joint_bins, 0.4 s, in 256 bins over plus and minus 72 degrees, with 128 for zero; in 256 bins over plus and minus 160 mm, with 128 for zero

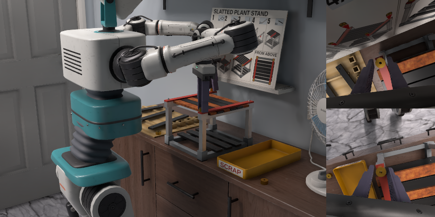R joints 109 36 -101 117 -76 84 97, 377 -118 209, 0 0 -100, 32 95 0, 34. L joints 102 20 -99 69 -85 83 -140, 602 117 213, 17 0 -99, -15 -99 -3, 34. Torso joints 388. Base. Camera -528 -1361 642, 49 83 -27, 86 -51 -2

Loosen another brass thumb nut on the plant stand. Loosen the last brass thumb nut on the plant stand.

126 128 130 128 127 129 115 47 129 127 127 127 129 128 141 51 128 128 128 128
